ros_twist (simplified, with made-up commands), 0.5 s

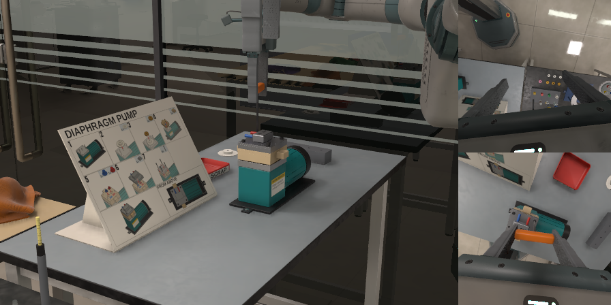R 532 -288 285, 0 0 -100, -7 -100 0, 79. L 377 460 532, 0 0 -100, 0 100 0, 128. Base. Camera 205 1347 640, 23 -93 -30, -97 -24 0

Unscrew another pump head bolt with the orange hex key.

right_twist: {linear: {x: 0.000, y: 0.000, z: -0.002}, angular: {x: 0.00, y: 0.00, z: -2.00}}
right_gripper: {position: 0.069}
left_twist: {linear: {x: 0.000, y: 0.000, z: 0.000}, angular: {x: 0.00, y: 0.00, z: 0.00}}
left_gripper: {position: 0.128}
cmd_vel: {linear: {x: 0.000, y: 0.000}, angular: {z: 0.000}}
